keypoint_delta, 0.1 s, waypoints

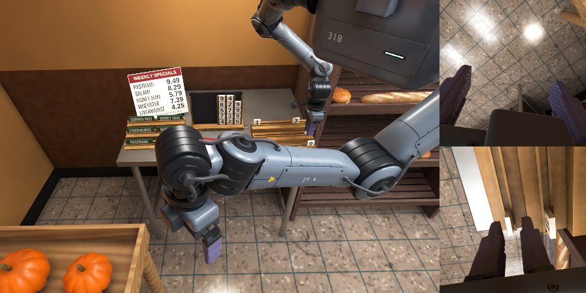R 387 762 929, 0 100 0, -5 0 100, 22. L -56 466 261, 0 100 0, -65 0 76, 94. Base. Camera 857, -1 68 74, 100 2 0

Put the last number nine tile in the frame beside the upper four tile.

R516525492501500501501500501 L500500500500500500500500500 B500500500
